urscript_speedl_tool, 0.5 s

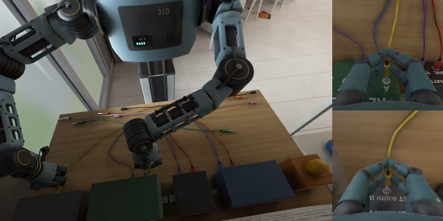R -444 626 130, 0 100 0, 98 0 20, 0, tips 19 -3 131, 19 7 132, -19 12 131, -19 -11 130. L -85 571 179, 0 100 1, 99 0 15, 0, tips 19 4 131, 19 -5 132, -19 -13 130, -19 10 130. Base. Camera 674, -3 81 59, 100 4 0

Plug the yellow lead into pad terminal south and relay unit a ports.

speedl(in_tool([-0.045, -0.003, -0.002, 0.00, 0.00, 0.00]), a=5) # right
rq_move(255) # right
set_thumb([0.000, 0.000, 0.000]) # right
set_index([0.000, 0.000, 0.000]) # right
set_middle([0.000, 0.000, 0.000]) # right
set_ring([0.000, 0.000, 0.000]) # right
speedl(in_tool([-0.045, -0.002, -0.001, 0.00, 0.00, 0.00]), a=5) # left
rq_move(255) # left
set_thumb([0.000, 0.000, 0.000]) # left
set_index([0.000, 0.000, 0.000]) # left
set_middle([0.000, 0.000, 0.000]) # left
set_ring([0.000, 0.000, 0.000]) # left
set_base([-0.001, 0.000, -0.001])
